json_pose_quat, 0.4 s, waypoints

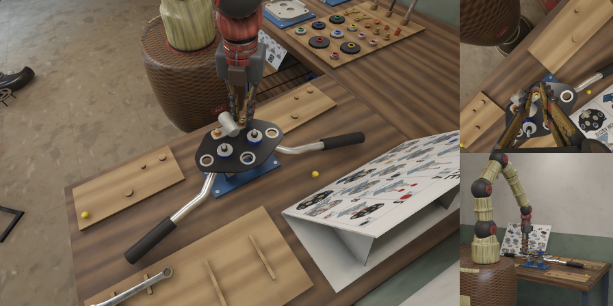R 430 -14 988, 0 0 -100, 62 79 0, 18. Camera 807 -197 1422, -54 20 -82, 43 90 -7
{"arm": {"position": [0.430, -0.014, 0.988], "rotation": [0.001, -0.327, -0.945, 0.002], "gripper": 0.018}}

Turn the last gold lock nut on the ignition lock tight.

{"arm": {"position": [0.431, -0.014, 0.988], "rotation": [0.001, -0.329, -0.944, 0.003], "gripper": 0.000}}
